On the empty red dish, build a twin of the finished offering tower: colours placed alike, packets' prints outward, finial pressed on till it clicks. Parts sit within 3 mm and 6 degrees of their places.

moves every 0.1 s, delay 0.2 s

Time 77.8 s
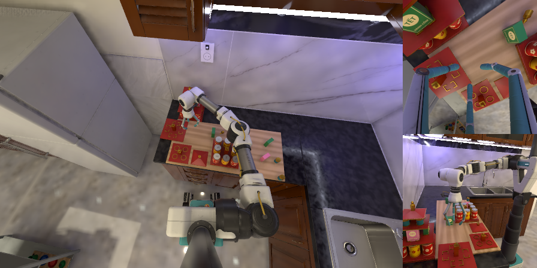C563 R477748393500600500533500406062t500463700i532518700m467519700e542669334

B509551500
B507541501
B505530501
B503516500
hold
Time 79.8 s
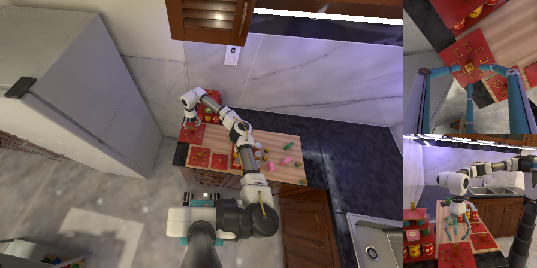C563 R482748393500600500533500405052t500467700i528516700m472516700e549669334

R500502499
hold
hold
R498512499t500505500i496497500m505498500
R497524500500501499500
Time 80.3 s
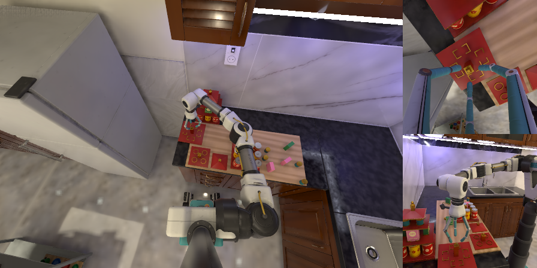C563 R483752394500600500533500405050t500469700i527516700m473515700e549671334

R496532499t500505500i496497500m505497500
R497530500t500505500i495498500m505497500
R498522499t500505500i495498500m505497500
R499516499t500505500i496498500m505497500
Rt500505500i496497500m500499500
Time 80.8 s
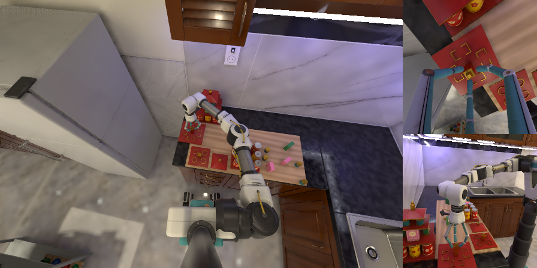C563 R482761394501600500532500405034t500477700i521512700m480512700e546675333

R500504499t500505500i496497500
Rt500501500i496498500
Ri496498500m500499499
Ri496498500
Ri496497500
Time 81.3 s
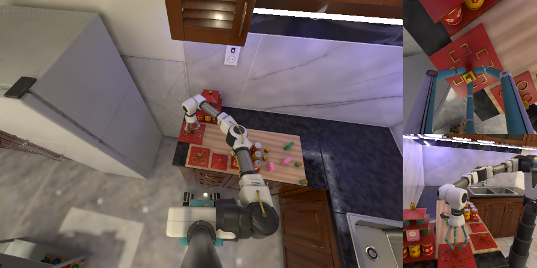C563 R482764394500600500532500405026t500481700i514508699m480512700e545677332

Rt500503499i498499499m504498499
Rt500508498i493496497m509495498
Rt500511497i489494495m513492496
Rt500510497
Rm512492496
R499497498i490494496
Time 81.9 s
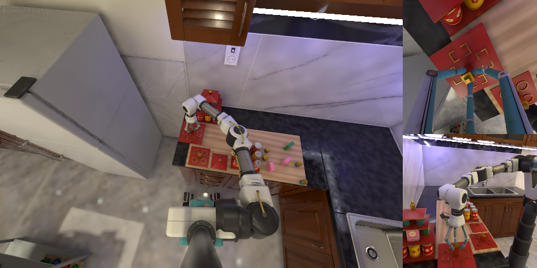C563 R482765394500600500532500405021t500483699i510506699m481512699e546677332

R499488498m512491496
R501476497
R511463493
R524455486
R539454478500499500500t500511496i489493495m514490494
R550458472t500513496i487492495m516489494
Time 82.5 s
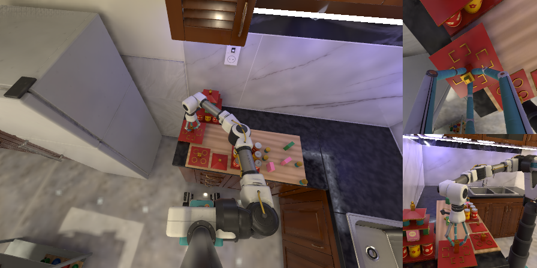C563 R484758393500600500532500405021t500483699i510506698m481512699e549675333

R557463469499499500500i486492494m517488493
R560468467t500513496m517488494
R562472466
R563475465
R563477465
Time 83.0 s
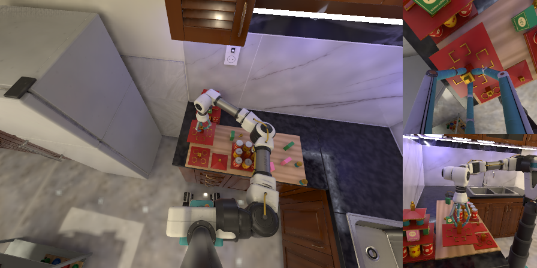C563 R505742382500600501533501405020t500484699i509506698m482512699e575668331

R563478465499499500500
R563480465
R564481465
R564483465499499499500
R564483465
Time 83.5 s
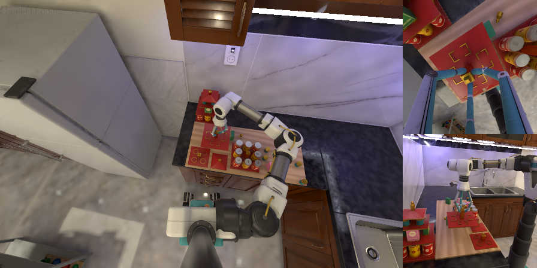C563 R530734368500600501534501406020t500484699i509506698m482512699e601664319

R564484464
R564485464
R564487464
R564488465499499500500i487493495m516487494
R562489466
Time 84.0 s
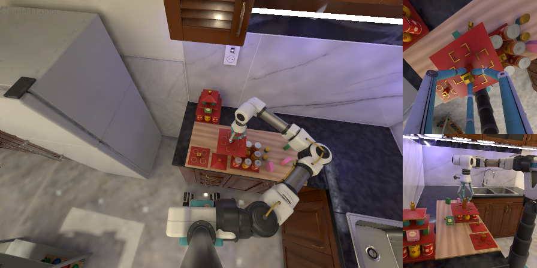C563 R557728354500600501534501406020t500484699i509506698m482512699e623661300

R557491468
R547497474
R534502480
R519510488
R508515494
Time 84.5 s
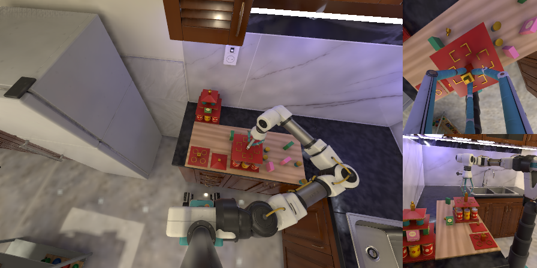C563 R580726343500600500535500406020t500484699i509506698m481511699e637658277

R501513498
R499507499
hold
Ri488492495m517487493
hold
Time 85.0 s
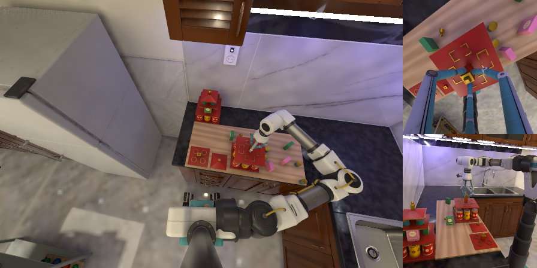C563 R583731340500600500535500406020t500484699i509506698m481511699e639659272

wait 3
R498498499
hold
hold
R500503499500499503500
R502507500501499506500
R502509500
R501507500
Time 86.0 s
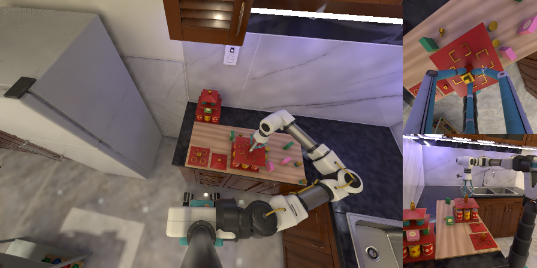C563 R583731340500600500535500406020t500483699i509505698m481511699e639659272

R499505499
R499505499i489493496m517486493
R499506499
R499508498
R499507499
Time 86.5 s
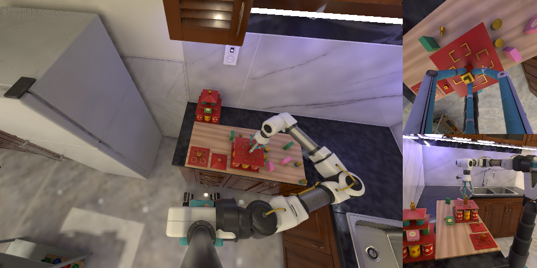C563 R584735341495600500536502407020t500483699i509505698m481511699e640660269

R498505499
R499502499
hold
R499499499
hold
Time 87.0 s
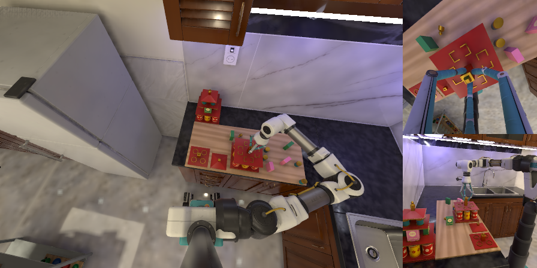C563 R584738341495600500536502407020t500483699i509505699m481511699e639661269

hold
Rt500507498i494496498m509493497
Rt500499500i500500501m500500501
Ri501500500m499500500
R499497499t500499500i501501500m499500500
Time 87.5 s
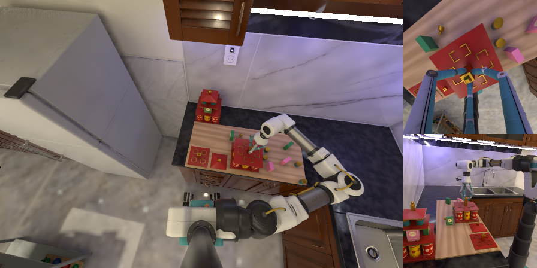C563 R584738341495600500536502407020t500483699i509506699m481511699e640661269

Rt500498500i502501499m499500499
R499497498t500497500i503502500m498501500
R498496498t500492500i512507500m493504499
R498492499t500488500i516509500m489506499
R499481499i513507500m492504500
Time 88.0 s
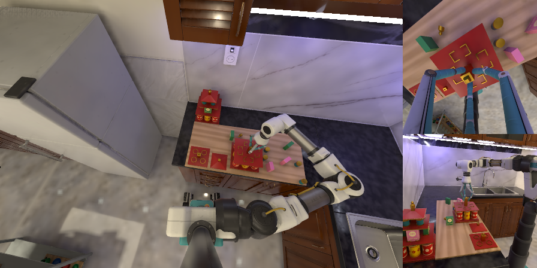C563 R584738341495600501536502407027t500480699i512507699m478513700e640661269

R499470499m498501500
R502464497m502498500
R507466495500501500500m503498500
R521480488499503500500
R536497482499506499500
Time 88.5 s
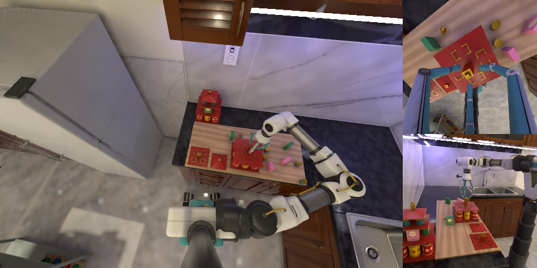C563 R584730341495600501536503407053t500468699i528516699m470518699e640659268

R552515474499510498500
R561527469499513498500
R563537468500515498500
R561544469500516497500
R553551473500515497500
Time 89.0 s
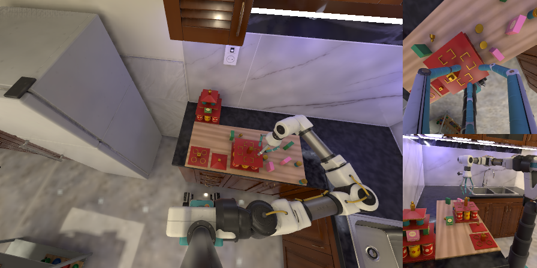C563 R599730334496600500527501404052t500468699i528516699m472516699e643657255

R545555477499513497500
R531550484500510498500
R518541490500507499500
R507525494
hold
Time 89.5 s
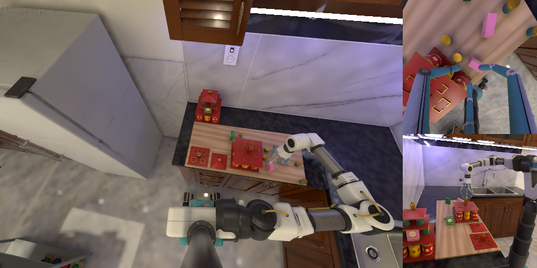C563 R620750324499600500507500400052t500468699i528516699m472516699e644654241

hold
hold
hold
R499506499500500499500t500502500i498499500m502499500
R498514498t500505500i496498500m504498500
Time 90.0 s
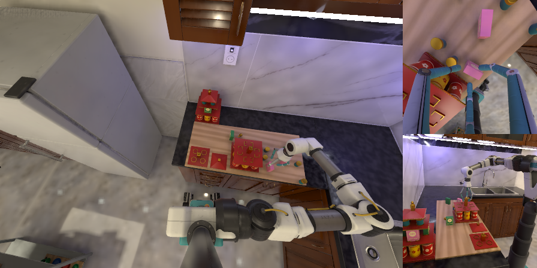C563 R622757323499600500504500400052t500468699i528516699m472516699e644655241

R498519498
R498518499t500504500i497498500m504498500
R499514499t500504500i497498500m504498500
R499510499t500504500i497498500
R499505499t500504500i497498500m503498500
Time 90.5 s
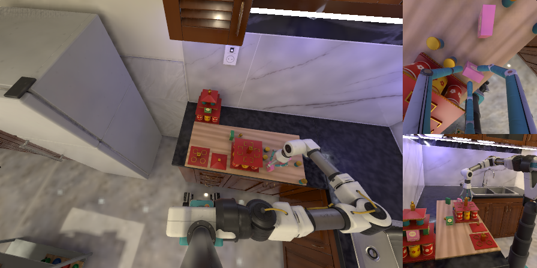C563 R622762322500600500504500400042t500473699i524514699m476514699e644656242

Rt500504500i497498500m503498500
Rt500504500i497498500m503498500
Rt500500501i497498500m504498500
Rt500499500i497498500m499500500
R499497499i497499501
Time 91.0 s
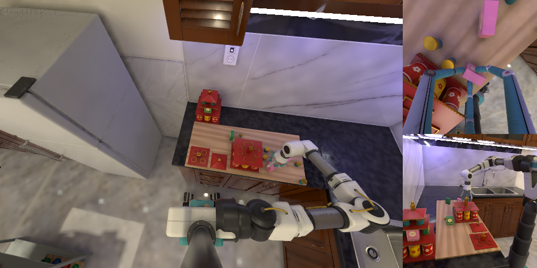C563 R622765322500600500504500400031t500479699i519511699m480511699e644656243

R499486499t500505499i496499499m505497499
R498472500500501500500t500510498i491496497m512494497
R497452501500503502500t500514496i486492494m517491494
R494437503499505504500
R488431508498507506500i485491494m517490494
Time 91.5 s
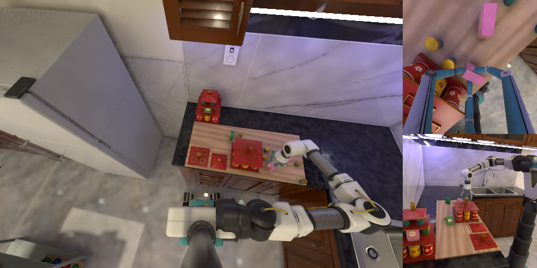C563 R623762322500600500504500400027t500481699i516509699m481511699e644656242

R481433515497508507500t500511496i484491494
R471444523497508507500
R464456530496508507500i484492494
R457471536496508506500t500511497m517490494
R453485539497507506500
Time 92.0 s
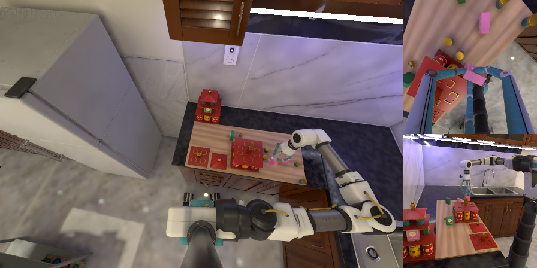C563 R617737327492600498495498400024t500483698i516509699m482511699e644654242

R458498534498506505500e494507544
R468505525
R482506513499502502500
hold
R497501500
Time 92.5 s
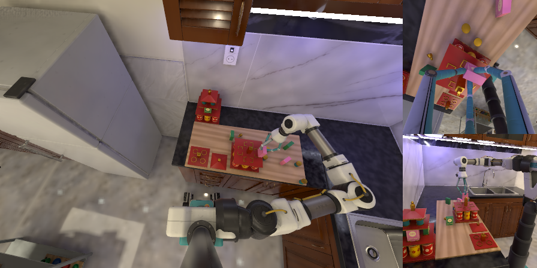C563 R600731340484599495486493401025t500483698i516509699m482511699e642658260

hold
hold
R500500500498501500500
R502502501495502501500
R502504501i483493494m518490494
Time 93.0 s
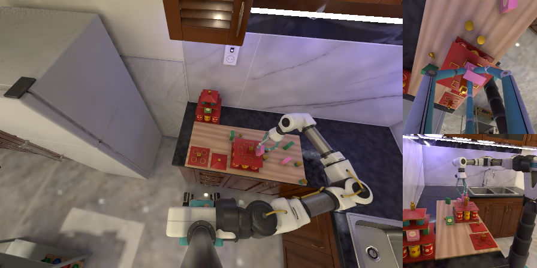C563 R599732342483598495485492401025t500483698i516509699m482511699e642658262

R501506501
R500505499
R499504498
R500502499
R500501501501501498500
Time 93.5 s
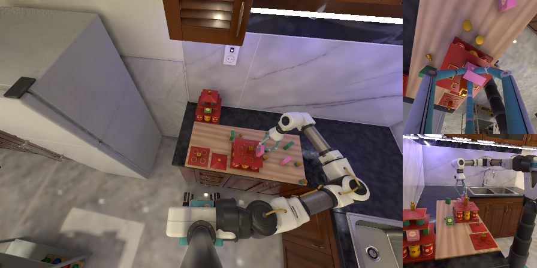C563 R599735342482598490484487402024t500483698i515510699m482511699e641659265

R497500500502501493500
R492500498504501489500t500510497m519491493
R488501496504500487500
R488502495504500488500
R491502496
